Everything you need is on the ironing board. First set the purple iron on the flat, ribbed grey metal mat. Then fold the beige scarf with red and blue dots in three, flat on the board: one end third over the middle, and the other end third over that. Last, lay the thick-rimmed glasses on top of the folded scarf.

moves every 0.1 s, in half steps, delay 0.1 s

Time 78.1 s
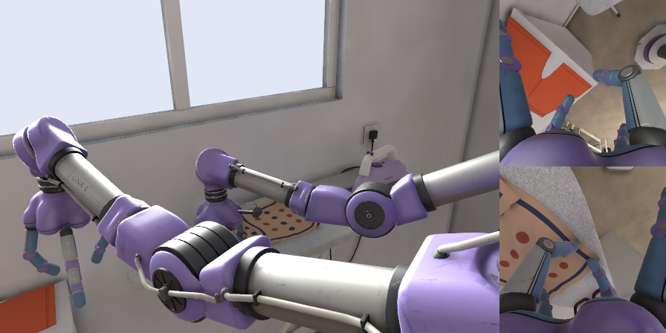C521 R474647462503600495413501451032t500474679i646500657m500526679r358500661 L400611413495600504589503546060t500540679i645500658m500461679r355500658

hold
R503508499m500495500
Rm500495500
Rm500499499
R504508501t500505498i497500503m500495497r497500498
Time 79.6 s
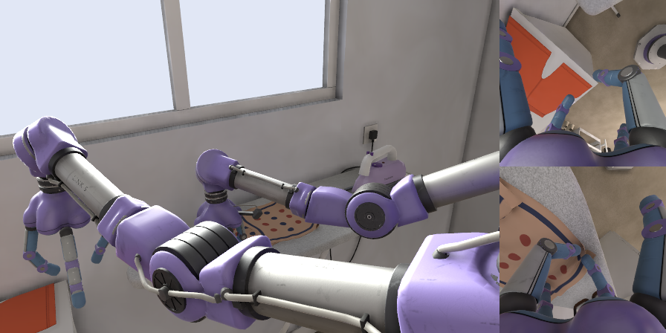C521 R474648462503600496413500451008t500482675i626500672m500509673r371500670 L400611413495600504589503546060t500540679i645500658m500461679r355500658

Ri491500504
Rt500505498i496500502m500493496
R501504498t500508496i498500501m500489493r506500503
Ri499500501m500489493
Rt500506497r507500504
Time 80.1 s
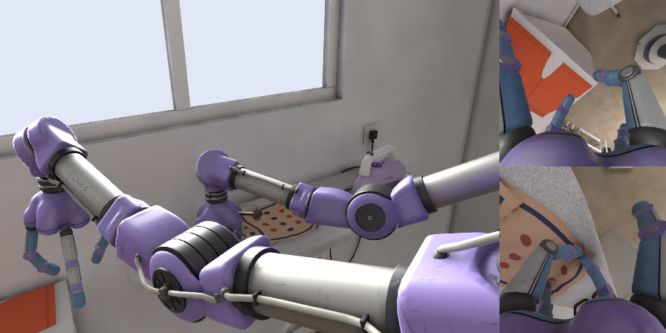C521 R474648462503600496413500451000t500486674i617500676m500505671r372500671 L400611413495600504589503546060t500540679i645500658m500461679r355500658

Rr508500505
Ri499500501r509500505
Rm500492495r507500504
R507484504496500501500t500506497m500491495r506500503
R520454511495500503500r506500503
R537430523498500506500r505500502
R551424531503500509500t500507496r504500502
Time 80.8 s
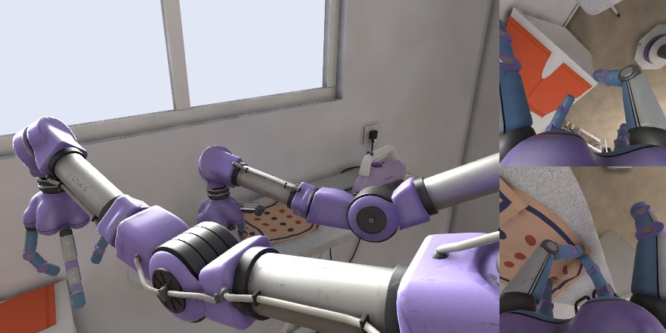C521 R476643463501600495413498451000t500486674i616500677m500505671r378500675 L400611413495600504589503546060t500540679i645500658m500461679r355500658

R565432538509500511500m500491494r504500502
R578444544513500511500r504500501
R586458547515500511500m500490494r503500501
R591472551517502512500
R593486551518502510500
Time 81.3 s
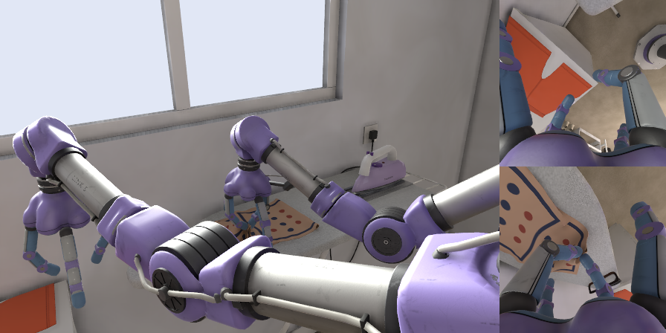C521 R493627473490599504414493450000t500486674i616500677m500505672r385500677 L400611413495600505589503546060t500540679i645500658m500461679r355500658

R594498554515502507500
R592512553510500503500t500508496
R588526552503500497500
R580542545497500491500
R569560541488500486500
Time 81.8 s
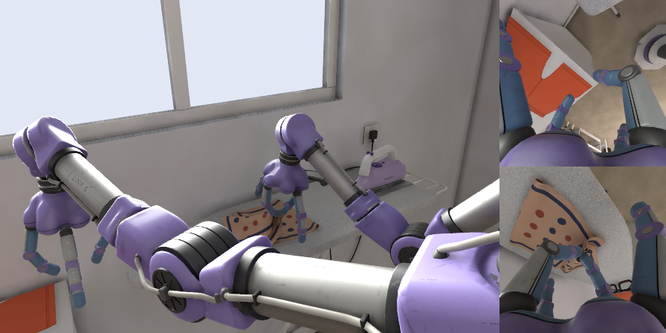C521 R517628487484598515414493450000t500486675i616500677m500505672r385500677 L400611413495600505589503546060t500540679i645500658m500461679r355500658

R553566532483500482500m500489493
R533560521485500482500
R514540509490500486500t500505497i503500498m500493496r496500498
R506518502t500496500i515500491m500507501r485500492
Rt500486503i523500486m500522506r480500489
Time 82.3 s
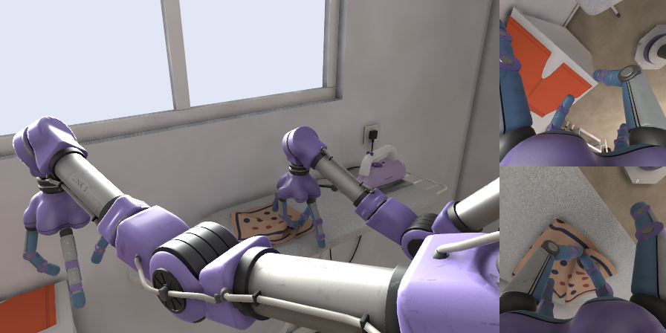C521 R530643494497600504413500450000t500486675i616500677m500504672r384500677 L400611413495600504589503546060t500540679i645500658m500461679r355500658

R500500500t500484504i522500486m500526507r477500486
Ri515500489m500522506r481500487
Ri510500492m500511502
hold
Ri504500497m500501500r497500497
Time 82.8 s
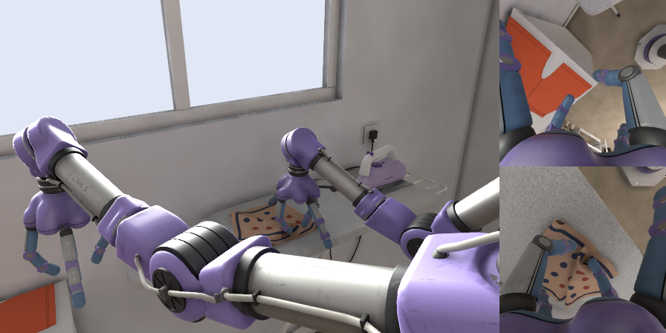C521 R530643494498600503413500450040t500470679i642500661m500530679r357500660 L400611413495600504589503546060t500540679i645500658m500461679r355500658

hold
Rr497500497
Rr496500496
hold
R498490499501500504500
R497476497503500509500
R495460496508500515500
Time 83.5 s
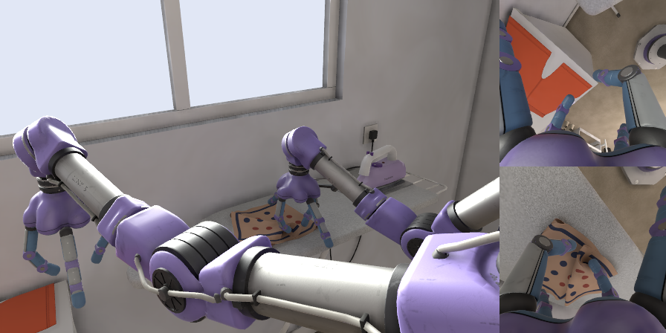C521 R529642494496600504413498450042t500469679i646500658m500531679r357500660 L400611413495600504589503546060t500540679i645500658m500461679r355500658

R493452496509500518500
R495454496509500518500
R497466497506500513500
R499480497504500508500
R498492499
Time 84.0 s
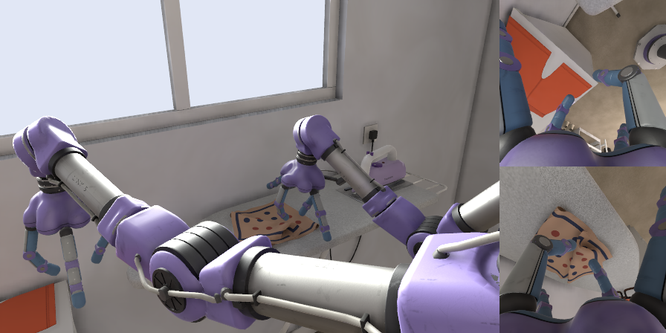C521 R528631493482598511414490450042t500469679i646500658m500531679r357500660 L400611413495600504589503546060t500540679i645500658m500461679r355500658

hold
hold
R470506501497496497500t500501500m500499500r497500497
R439510499496492492500t500505498i498500502m500494498r499500499
R412514499494488487500t500501500i501500500m500499500r497500497
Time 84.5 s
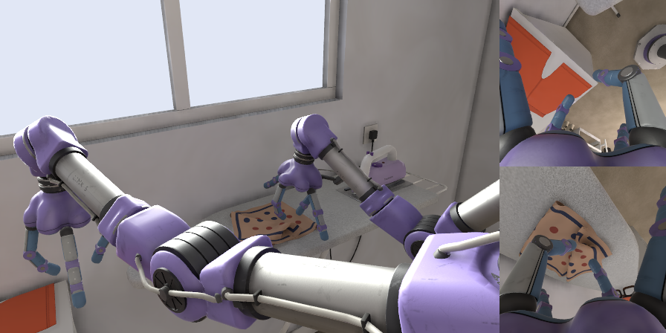C521 R524631493483598510415490448041t500470679i646500658m500531679r357500660 L400611413495600504589503546060t500540679i645500658m500461679r355500658

R402514498494484487500t500504498i498500502m500494497r498500498
R398514498494484487500t500499501i501500499m500501501r496500496
R401516499494486487500r495500496
R412514499494486487500
R425512499495486488500
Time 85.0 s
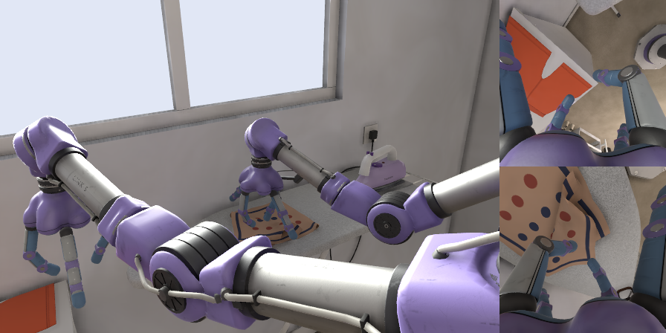C521 R499636492495600501422497438037t500472679i644500659m500528678r357500660 L400611413495600504589503546060t500540679i645500658m500461679r355500658

R442520498499490491500
R458532499501494498500
R475544500
R487546500501500503500
R496536499r501500500
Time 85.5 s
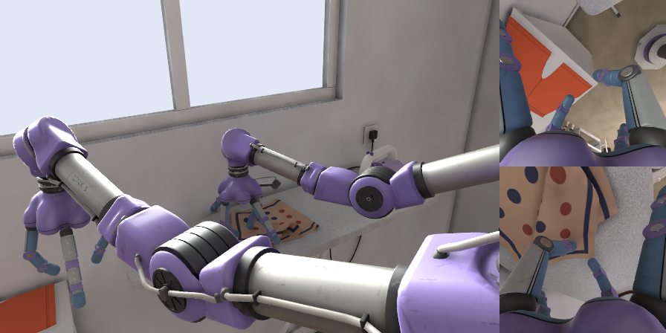C521 R487643492501600498426500433037t500471679i644500659m500528679r353500657 L400611413495600504589503546060t500540679i645500658m500461679r355500658

hold
R500504500
hold
Rr499500500
Rr500500501
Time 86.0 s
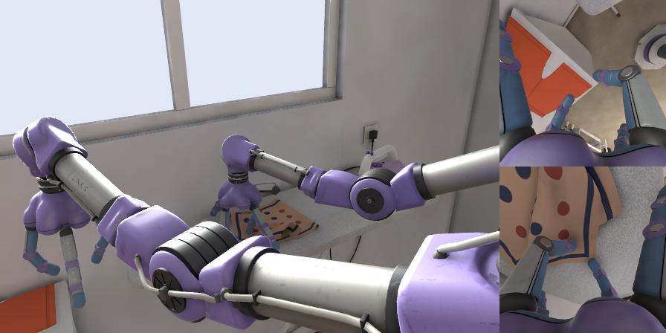C521 R487647492500600499426499433037t500471679i644500659m500528679r355500657 L400611413495600504589503546060t500540679i645500658m500461679r355500658

Rr500500501
hold
R500502500
R497504497
R497506497r499500499
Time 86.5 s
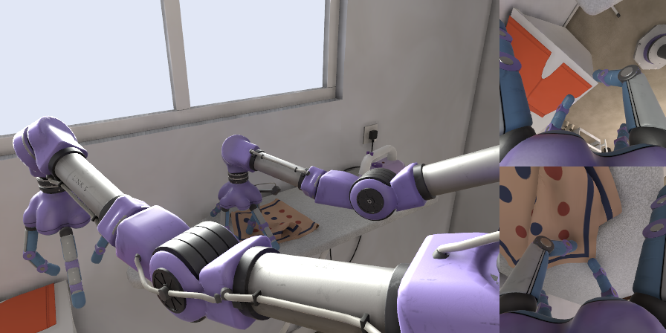C521 R487647492500600499426500433037t500472679i644500659m500528679r355500658 L400611413495600504589503546060t500540679i645500658m500461679r355500658

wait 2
Rt500501500i502500498m500500501
R498506499t500505500m500496500
hold
Rt500505500m499495500
Rt500505500m499495500
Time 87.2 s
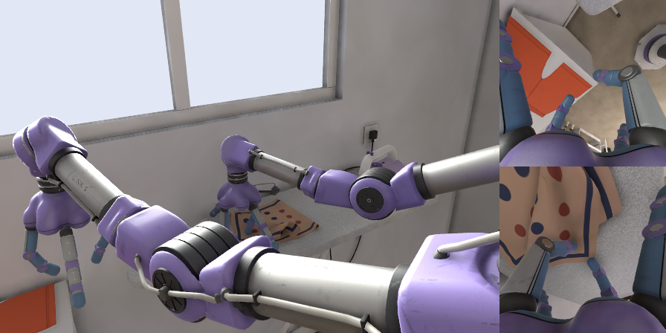C521 R486647492500600499426500433032t500474679i643500660m501526679r355500659 L400611413495600504589503546060t500540679i645500658m500461679r355500658

R501508498t500505500m500495500
Rt500506500m500495500
Rt500500499m500495500
R501506498m500495500
Rm500495500
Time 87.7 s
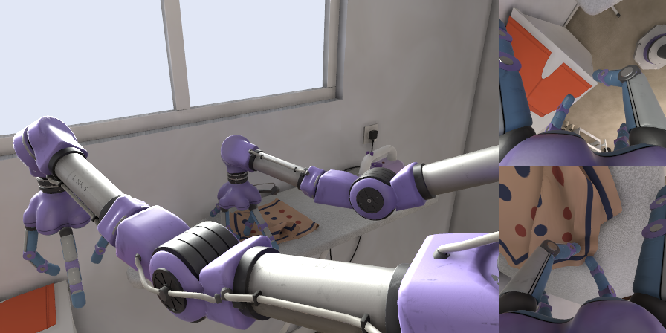C521 R486647492500600499426500433020t500480679i643500660m500520679r355500659 L400611413495600504589503546060t500540679i645500658m500461679r355500658

R502506501m500495500
Rm500495500
R503508503t500502499m500497498r499500499
Rt500506498i500501500m500493496r501500501
Rt500509496i495500504m500489493r506500505
